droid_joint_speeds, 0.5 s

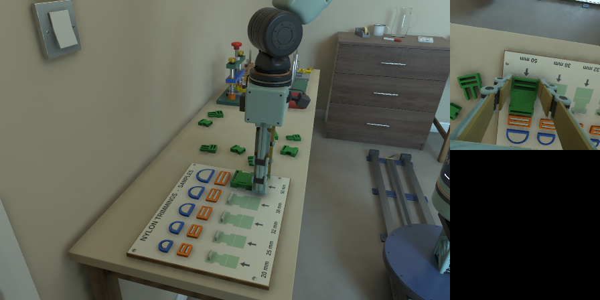R joints -35 43 95 0 41 34, 707 469 37, 1 0 -100, -1 100 0, 58. Torso joints 20. Camera 605 1148 484, 25 -84 -48, -96 -28 1

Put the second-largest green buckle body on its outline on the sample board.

[0.00, 0.00, 0.00, -0.01, -0.01, 0.01, 0.59, 0.000]
